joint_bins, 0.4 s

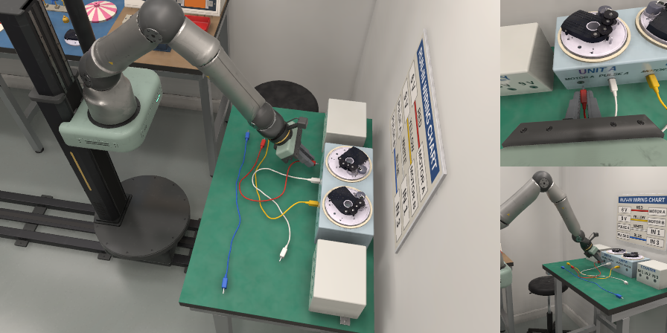R joints 25 42 20 110 16 -14 -31, 670 -83 53, 68 -2 -73, -2 -100 0, 12. Torso joints 492. Camera 616 -885 1042, -9 60 -79, 99 16 0

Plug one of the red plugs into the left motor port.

128 130 129 126 126 130 127 0 128
